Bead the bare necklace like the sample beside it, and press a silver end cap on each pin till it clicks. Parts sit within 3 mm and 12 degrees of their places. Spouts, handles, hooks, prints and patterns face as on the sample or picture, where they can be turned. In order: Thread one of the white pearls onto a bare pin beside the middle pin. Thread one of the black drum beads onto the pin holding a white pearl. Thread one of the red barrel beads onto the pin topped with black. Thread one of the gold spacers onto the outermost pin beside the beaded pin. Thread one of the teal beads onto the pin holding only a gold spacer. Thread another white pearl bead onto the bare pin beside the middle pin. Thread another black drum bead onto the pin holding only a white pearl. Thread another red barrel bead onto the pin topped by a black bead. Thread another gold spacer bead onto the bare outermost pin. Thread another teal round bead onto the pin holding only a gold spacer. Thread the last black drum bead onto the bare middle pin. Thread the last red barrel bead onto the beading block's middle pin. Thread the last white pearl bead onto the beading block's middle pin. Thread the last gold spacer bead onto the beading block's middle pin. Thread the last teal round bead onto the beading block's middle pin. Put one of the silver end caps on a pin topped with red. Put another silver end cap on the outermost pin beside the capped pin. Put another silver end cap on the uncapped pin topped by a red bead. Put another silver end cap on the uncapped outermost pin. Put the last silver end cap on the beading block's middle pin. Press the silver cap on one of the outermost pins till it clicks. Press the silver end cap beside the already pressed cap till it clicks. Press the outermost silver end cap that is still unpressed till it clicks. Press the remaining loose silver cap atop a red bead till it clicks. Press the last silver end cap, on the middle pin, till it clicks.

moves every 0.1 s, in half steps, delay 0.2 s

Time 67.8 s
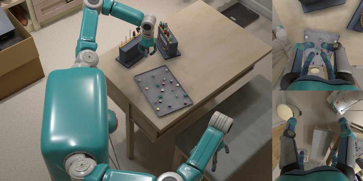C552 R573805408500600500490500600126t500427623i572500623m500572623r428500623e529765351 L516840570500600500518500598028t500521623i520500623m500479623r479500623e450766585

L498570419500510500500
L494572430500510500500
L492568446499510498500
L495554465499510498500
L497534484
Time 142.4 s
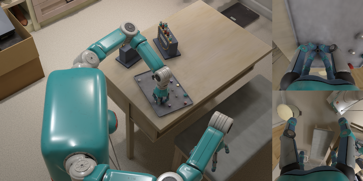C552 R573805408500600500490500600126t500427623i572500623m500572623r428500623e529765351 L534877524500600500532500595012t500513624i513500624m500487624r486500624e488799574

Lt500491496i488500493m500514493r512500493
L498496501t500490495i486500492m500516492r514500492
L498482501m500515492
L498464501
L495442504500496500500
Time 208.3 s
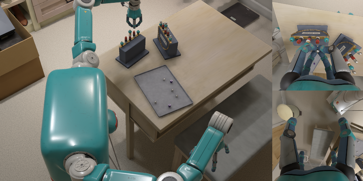C552 R573805408500600500490500600126t500427623i572500623m500572623r428500623e529765351 L497828621500600500496500600008t500510623i511500623m500489623r489500623e436761584

L499520498
L499512498
L497508499
L498506501
hold
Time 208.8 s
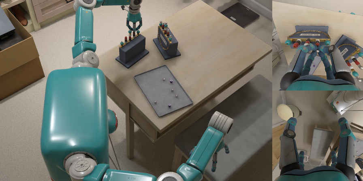C552 R573805408500600500490500600126t500427623i572500623m500572623r428500623e529765351 L497834621500600500496500600008t500510623i511500623m500489623r489500623e437762584

L500500500
hold
hold
Lt500494497i490500495m500510495r509500495
L497500499t500498499i496500498m500504498r503500498
Lt500501500i501500500m500499500r499500500
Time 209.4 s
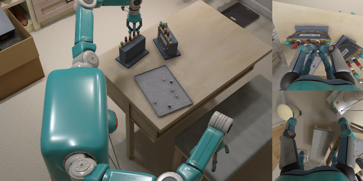C552 R573805408500600500490500600126t500427623i572500623m500572623r428500623e529765351 L497835621500600500496500600008t500510623i511500623m500489623r489500623e438762584

L498498501t500502500i502500500m500498500r498500500
L500494500t500503500i503500500m500497500r497500500
L500490500t500504500i504500500m500496500r496500500
L497480499t500507500i508500500m500493500r493500500
L499466498t500506500
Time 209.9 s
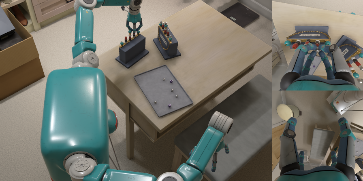C552 R573805408500600500490500600126t500427623i572500623m500572623r428500623e529765351 L497835621500600500496500600014t500513623i513500623m500486623r486500623e437762584

L507452488500504500500
L516444473502508499500i502500500
L532458445502508499500
L548482423500508500500
L557504414498510501500
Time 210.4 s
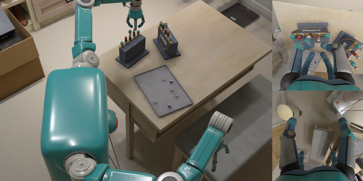C552 R573805408500600500490500600126t500427623i572500623m500572623r428500623e529765351 L500825617500600501499499600027t500520623i520500623m500480623r480500623e436761584

L560518412500510500500
L557526414500510500500
L555530415500510500500
L554534417500508500500e551524505
L556538416499508498500
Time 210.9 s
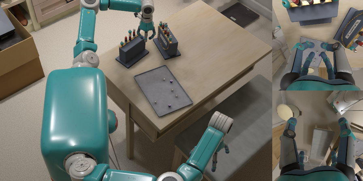C552 R573805408500600500490500600126t500427623i572500623m500572623r428500623e529765351 L517829591500600500509500600027t500520623i520500623m500480623r480500623e445766586

L556540416499510498500
L553544420500510500500
L554548422500510500500
L553548424500508500500
L551550425500508500500
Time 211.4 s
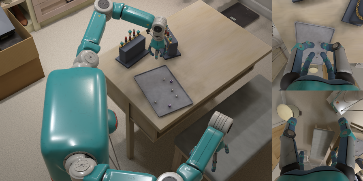C552 R573805408500600500490500600126t500427623i572500623m500572623r428500623e529765351 L531840571500600500517500599027t500520623i520500623m500480623r480500623e459772586

L551554425499510498500
L551560430499510498500
L548562433500510500500
L543560445500508500500e561540465
L533552458499508498500e547532469
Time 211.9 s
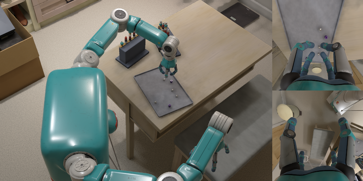C552 R573805408500600500491500600126t500427623i572500623m500572623r428500623e529765351 L546858550499600500526500597027t500520623i520500623m500480623r480500623e482787578

L521536475499508498500
L509522487
L505506496
L499500498500502500500
L497498499
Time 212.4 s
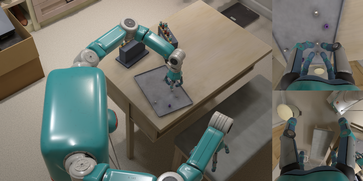C552 R574806408500600500491500600126t500427623i572500623m500572623r428500623e529765351 L552867544500600500531500595027t500520623i520500623m500480623r480500623e489792573

hold
hold
L499518498t500499499i497500499m500502499r502500499
L499538498t500495498i492500497m500508497r507500497
L498540501t500499500i498500500m500501500r501500500
L498530501t500497499i496500498m500504498r504500498
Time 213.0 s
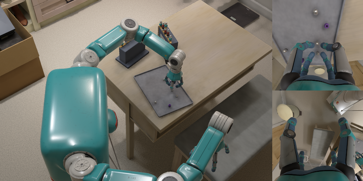C552 R573805408500600500490500600126t500427623i572500623m500572623r428500623e529765351 L552868543500600500532500595026t500520623i520500623m500480623r480500623e490794573

L498520501t500495498i492500497m500508497r508500497
L498512501t500501501i500500501m500500501r499500501
L499504498t500499500i497500500m500502500r502500500
Lt500503502i503500502m500496502r496500502
Li505500502m500496502r496500502
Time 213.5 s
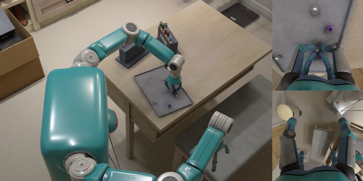C552 R573805408500600500490500600126t500427623i572500623m500572623r428500623e529765351 L552877543499600500532500595014t500515621i512500620m500487620r487500620e490798572

Li505500502
hold
hold
L498498501t500496500i495500500m500505500r504500500
L498500501
Lt500495500i494500500m500505500r505500500
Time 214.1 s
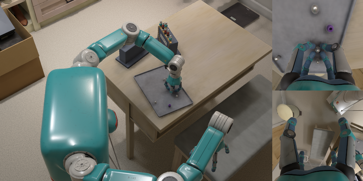C552 R573805408500600500490500600126t500427623i572500623m500572623r428500623e529765351 L552877543500600500532500595021t500517623i517500623m500483623r482500623e490798572

Lt500495500i494500500m500505500r505500500
Lt500496500i494500500m500505500r505500500
Lt500501500i498500500m500501500r503500500
Lt500497498i494500496m500506496r505500497
Lt500493496i489500493m500511493r510500494
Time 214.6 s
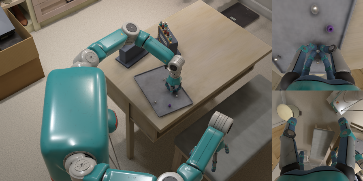C552 R573805408500600500491500600126t500427623i572500623m500572623r428500623e529765351 L552877543500600500532500595010t500512624i511500624m500488624r487500624e490798572

Lt500490495i486500491m500514492r513500492
Lm500513493
hold
L500494500i487500493
L500482500
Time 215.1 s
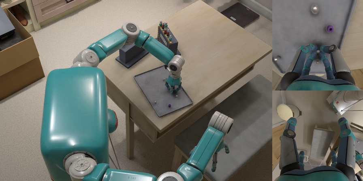C552 R573805408500600500490500600126t500427623i572500623m500572623r428500623e529765351 L552878543500600500532500595008t500511623i510500623m500489623r489500623e490798572

L498466501
L494446505500496500500
L488430517500492500500
L477422535500492500500
L465420556500492500500
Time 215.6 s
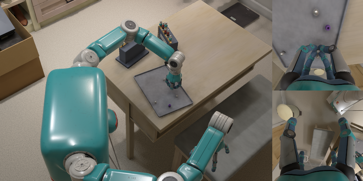C552 R573805408500600500490500600126t500427623i572500623m500572623r428500623e529765351 L552869544500600500530500595008t500511623i510500623m500489623r489500623e489795573

L455426570500492500500
L453434575500492500500
L451442580500492500500
L450446583500490500500
L449450584500490500500
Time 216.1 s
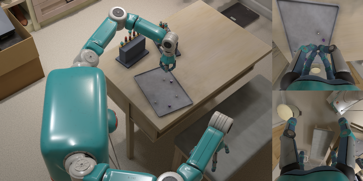C552 R573805408500600500490500600126t500427623i572500623m500572623r428500623e529765351 L542850561500600500522500597008t500511623i510500623m500489623r489500623e476783581

L449452584500492500500
L448456586500492500500
L447458589501492502500
L447462589501492502500
L447464589500492500500
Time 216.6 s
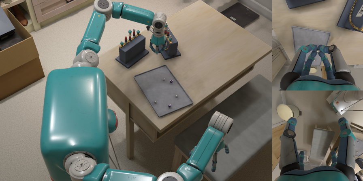C552 R573805408500600500490500600126t500427623i572500623m500572623r428500623e529765351 L527837586500600500513500599008t500511623i510500623m500489623r489500623e455771586

L447468589500490500500
L445470590500490500500
L445476590500492500500
L447480589500492500500
L452490582500492500500
